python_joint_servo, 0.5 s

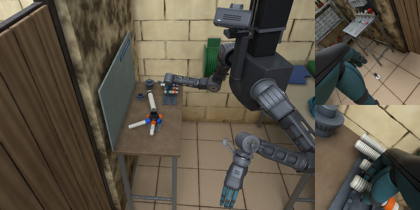R joints -3 18 29 84 -19 -82 79, 341 -650 839, 1 0 -100, -27 -96 0, 23, tips 15 27 125, 21 64 126, 4 65 126, -12 64 122. L joints -42 54 53 138 40 -95 63, 345 528 1163, 5 1 -100, -60 -80 -3, 96, tips 15 12 123, 21 -106 124, 4 -106 125, -13 -107 122. Torso joints 492. Base. Camera 679 1020 2054, -11 -77 -62, -98 18 -4
right.servo_j([-0.046, 0.312, 0.515, 1.466, -0.331, -1.428, 1.370])
right.gripper.move(0.023)
right.move_thumb(0.015, 0.027, 0.125)
right.move_index(0.021, 0.064, 0.126)
right.move_middle(0.004, 0.065, 0.126)
right.move_ring(-0.012, 0.064, 0.122)
left.servo_j([-0.727, 0.940, 0.932, 2.407, 0.692, -1.656, 1.091])
left.gripper.move(0.096)
left.move_thumb(0.015, 0.012, 0.123)
left.move_index(0.021, -0.106, 0.124)
left.move_middle(0.004, -0.106, 0.125)
left.move_ring(-0.013, -0.107, 0.122)
torso.move(0.492)
base.move(0.000, 0.000, 0.000)

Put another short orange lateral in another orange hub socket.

right.servo_j([-0.086, 0.318, 0.519, 1.571, -0.288, -1.469, 1.300])
right.gripper.move(0.006)
right.move_thumb(0.017, 0.046, 0.119)
right.move_index(0.021, 0.055, 0.123)
right.move_middle(0.004, 0.060, 0.123)
right.move_ring(-0.012, 0.060, 0.120)
left.servo_j([-0.727, 0.939, 0.933, 2.408, 0.692, -1.657, 1.091])
